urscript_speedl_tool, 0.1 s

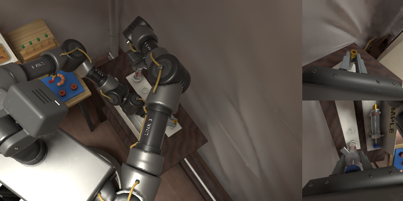R 61 1080 571, 0 100 0, -80 0 -60, 41. L 219 1165 341, 90 37 -24, -26 0 -97, 17. Base. Camera 1248, 10 93 35, 99 -10 0

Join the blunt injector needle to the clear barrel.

speedl(in_tool([0.055, 0.002, -0.051, 0.00, -0.02, -1.70]), a=5) # right
rq_move(182) # right
speedl(in_tool([0.000, 0.000, 0.000, 0.00, 0.00, 0.00]), a=5) # left
rq_move(255) # left
set_base([0.000, 0.000, 0.00])
